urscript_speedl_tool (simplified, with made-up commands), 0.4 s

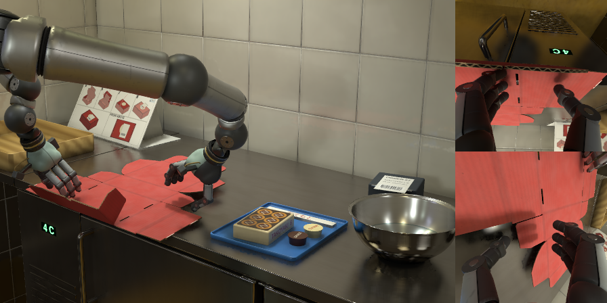R -105 583 1641, -49 77 41, -58 -64 50, 72, tips 0 -45 145, 23 44 146, 0 44 146, -23 44 147. L -447 604 1734, 28 90 34, -76 -1 65, 79, tips 0 49 145, 23 -48 147, 0 -48 147, -23 -47 147. Base. Camera 632, 0 28 96, 100 0 0

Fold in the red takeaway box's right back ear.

right: speedl(in_tool([-0.001, 0.013, 0.009, 0.00, 0.00, 0.00]), a=5)
right: rq_move(109)
right: set_thumb([0.000, 0.000, 0.000])
right: set_index([0.000, 0.000, 0.000])
right: set_middle([0.000, 0.000, 0.000])
right: set_ring([0.000, 0.000, 0.000])
left: speedl(in_tool([0.005, 0.000, 0.009, 0.00, 0.00, 0.00]), a=5)
left: rq_move(95)
left: set_thumb([0.000, 0.000, 0.000])
left: set_index([0.000, 0.000, 0.000])
left: set_middle([0.000, 0.000, 0.000])
left: set_ring([0.000, 0.000, 0.000])
set_base([0.000, 0.000, 0.000])
